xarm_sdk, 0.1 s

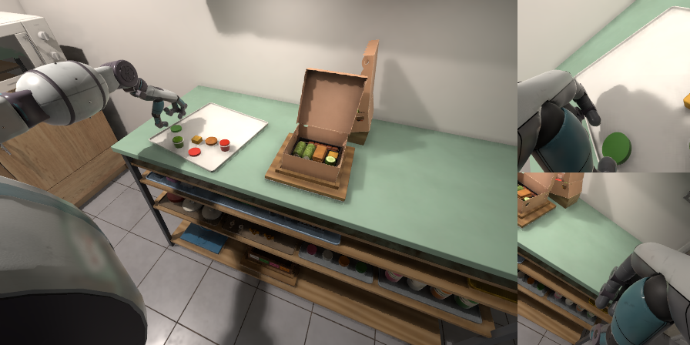R 522 -250 292, 1 0 -100, 93 38 1, 22, tips 21 36 153, 30 80 154, 6 79 154. L 564 872 36, 3 -1 -100, -99 -11 -2, 30, tips 24 -23 135, 24 -93 137, 9 -55 92. Base. Head 44 44. Camera 216 57 539, 52 50 -69, 69 -72 0
right.set_servo_cartesian([521.6, -250.0, 292.0, 179.7, 0.0, 112.0])
right.set_gripper_position(160)
right.move_thumb(21.3, 36.4, 153.0)
right.move_index(30.2, 79.5, 154.4)
right.move_middle(6.3, 78.8, 154.3)
left.set_servo_cartesian([563.8, 871.7, 35.8, -178.6, -1.0, -83.7])
left.set_gripper_position(217)
left.move_thumb(24.1, -23.1, 135.0)
left.move_index(24.2, -93.0, 137.0)
left.move_middle(8.9, -54.6, 92.4)
base.move(0.0, 0.0, 0.0)
head.move(43.9, 43.9)

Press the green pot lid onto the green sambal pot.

right.set_servo_cartesian([521.6, -249.8, 292.0, 179.7, 0.0, 112.0])
right.move_thumb(21.4, 36.5, 153.0)
right.move_middle(6.3, 78.9, 154.2)
left.set_servo_cartesian([565.1, 866.0, 11.8, -178.6, -0.9, -83.7])
left.set_gripper_position(218)
left.move_thumb(24.2, -23.0, 135.0)
left.move_index(24.2, -93.2, 137.0)
left.move_middle(8.9, -54.5, 92.1)
base.move(0.1, 0.0, 0.0)
